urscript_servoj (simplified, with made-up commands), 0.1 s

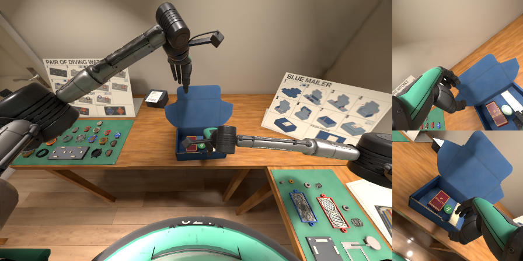R joints 62 43 -88 125 25 -79 80, 396 -50 984, 1 1 -100, 99 11 1, 45, tips 15 17 125, 21 77 126, 4 76 125, -13 77 122, -28 79 109. L joints 79 25 -64 95 47 -94 59, 541 37 1189, -1 1 -100, -100 -2 1, 44, tips 15 -17 125, 21 -76 126, 4 -76 126, -12 -77 122, -27 -78 109. Torso joints 393. Base. Head 0 48. Camera 85 0 1449, 66 0 -75, 0 -100 0
right: servoj([1.0773, 0.7473, -1.5325, 2.1744, 0.4421, -1.3792, 1.4018])
right: rq_move(136)
right: set_thumb([0.015, 0.017, 0.125])
right: set_index([0.021, 0.077, 0.126])
right: set_middle([0.004, 0.076, 0.125])
right: set_ring([-0.013, 0.077, 0.122])
right: set_little([-0.028, 0.079, 0.109])
left: servoj([1.3704, 0.4330, -1.1217, 1.6619, 0.8174, -1.6482, 1.0340])
left: rq_move(139)
left: set_thumb([0.015, -0.017, 0.125])
left: set_index([0.021, -0.076, 0.126])
left: set_middle([0.004, -0.076, 0.126])
left: set_ring([-0.012, -0.077, 0.122])
left: set_little([-0.027, -0.078, 0.109])
set_torso([0.393])
set_base([0.000, 0.000, 0.0000])
set_head([0.0013, 0.8376])

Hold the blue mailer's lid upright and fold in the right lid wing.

right: servoj([1.0775, 0.7478, -1.5320, 2.1755, 0.4427, -1.3790, 1.4019])
right: rq_move(151)
right: set_thumb([0.015, 0.022, 0.124])
right: set_index([0.021, 0.073, 0.125])
right: set_middle([0.004, 0.075, 0.125])
right: set_ring([-0.013, 0.075, 0.122])
right: set_little([-0.028, 0.077, 0.109])
left: servoj([1.4124, 0.2938, -1.1345, 1.3590, 0.7837, -1.5312, 0.9174])
left: rq_move(156)
left: set_thumb([0.015, -0.021, 0.124])
left: set_index([0.021, -0.074, 0.125])
left: set_middle([0.004, -0.074, 0.125])
left: set_ring([-0.012, -0.075, 0.122])
left: set_little([-0.027, -0.077, 0.109])
set_base([0.000, 0.000, -0.0005])
